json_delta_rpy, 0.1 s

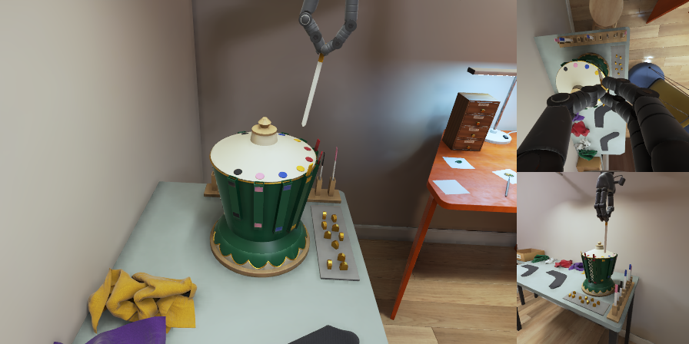R 727 -95 474, 3 8 -100, -89 -45 -6, 0, tips 0 -7 175, 15 8 178, -15 6 177. Base. Camera 371 604 619, 51 -69 -52, -79 -61 3

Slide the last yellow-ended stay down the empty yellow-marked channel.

{"arm": {"position": {"x": 0.0, "y": 0.4, "z": -2.8}}}
